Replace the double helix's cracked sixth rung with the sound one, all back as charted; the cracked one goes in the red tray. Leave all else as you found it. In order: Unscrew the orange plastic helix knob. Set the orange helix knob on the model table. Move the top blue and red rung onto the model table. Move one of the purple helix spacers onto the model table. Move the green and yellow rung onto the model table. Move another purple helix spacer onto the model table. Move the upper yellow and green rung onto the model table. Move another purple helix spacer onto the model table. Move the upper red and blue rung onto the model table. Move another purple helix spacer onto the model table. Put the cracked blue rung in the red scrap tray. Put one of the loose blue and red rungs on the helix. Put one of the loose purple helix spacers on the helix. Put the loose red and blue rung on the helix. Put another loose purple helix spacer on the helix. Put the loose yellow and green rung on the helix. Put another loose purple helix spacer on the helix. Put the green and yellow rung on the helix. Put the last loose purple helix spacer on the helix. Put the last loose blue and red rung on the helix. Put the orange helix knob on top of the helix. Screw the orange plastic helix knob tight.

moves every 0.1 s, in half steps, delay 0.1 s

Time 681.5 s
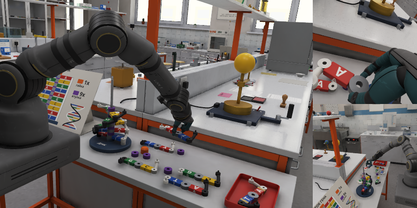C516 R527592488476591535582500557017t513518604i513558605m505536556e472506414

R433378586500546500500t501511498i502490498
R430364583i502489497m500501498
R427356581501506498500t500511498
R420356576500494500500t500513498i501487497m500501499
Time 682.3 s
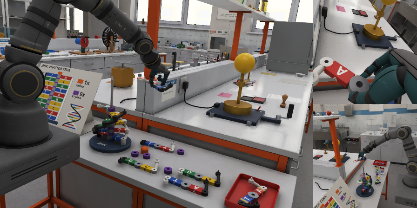C516 R502552513483591538591500542016t513519604i513558605m505538553e435478435

R351436506499434502500
R349460490499426502500
R358478481500426500500
R383492479502436501500
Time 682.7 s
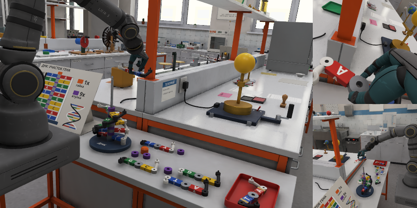C516 R478542513471591530572500569016t513519604i513558605m505538553e425474427

R412498481502450501500
R448502488
R475502493499484502500
Rt500510498i502489498
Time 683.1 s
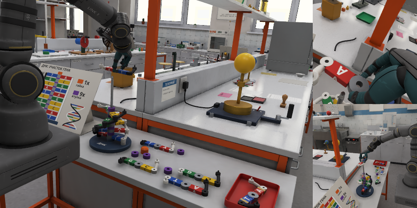C516 R465541510465591523553499585016t513519604i513558605m505538553e419473423

Rt499507499i501493499
Rt499505499i501494499m500500501
hold
Rm500500502
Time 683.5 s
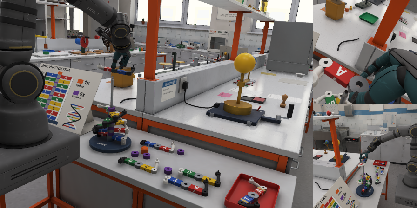C516 R464541510464591522551500586017t513518604i513558606m505538553e419473423

hold
hold
hold
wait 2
R504500500
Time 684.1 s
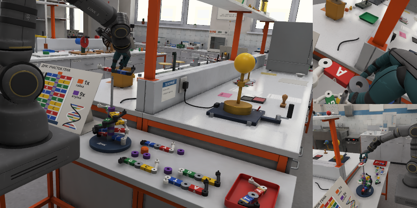C516 R464542510464591522551500586017t513518604i513558606m505537555e419473423

hold
hold
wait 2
R488504503500492500500
R476512505500484500500
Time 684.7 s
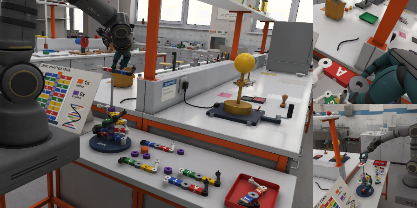C516 R464542510464591522551500586017t513518604i513558606m505537555e419473423

R473518506500484500500
R481522503
R491526500
R496530500
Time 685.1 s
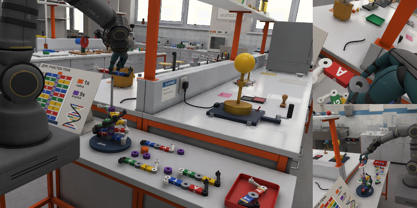C516 R461544510462591519545500589017t513518604i513558606m505537555e420473424

R500540500
R502552501
R502572501
R502588501
